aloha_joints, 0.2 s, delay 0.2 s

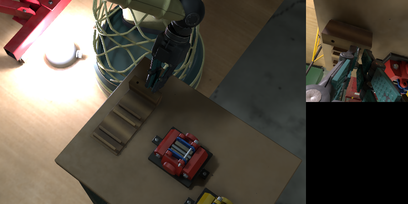R joints 126 1 71 120 91 83 -42, 540 164 96, 51 -23 -83, 41 91 0, 11. Torso joints 535. Camera 1081 286 1226, -39 -9 -92, -22 97 -1
[2.204, 0.017, 1.234, 2.089, 1.583, 1.449, -0.732, 0.10, 0.535]

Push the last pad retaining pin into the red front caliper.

[2.216, 0.024, 1.246, 2.087, 1.597, 1.455, -0.744, 0.00, 0.535]
